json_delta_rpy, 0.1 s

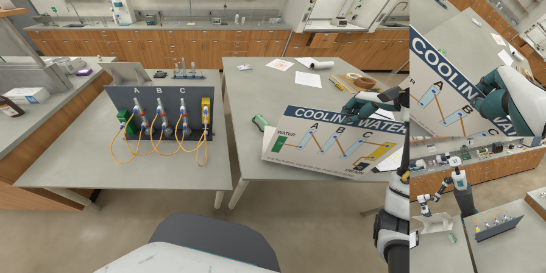R 517 -401 456, 10 1 -99, 99 13 10, 0, tips 17 42 123, 22 55 125, 4 54 123, -12 51 121, -27 53 109. Base. Head 12 49. Camera 69 9 778, 65 13 -75, 20 -98 0

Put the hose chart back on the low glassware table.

{"arm": {"position": {"x": -0.3, "y": -0.1, "z": 4.4}, "rotation": {"roll": 0.2, "pitch": -0.8, "yaw": 0.0}}}
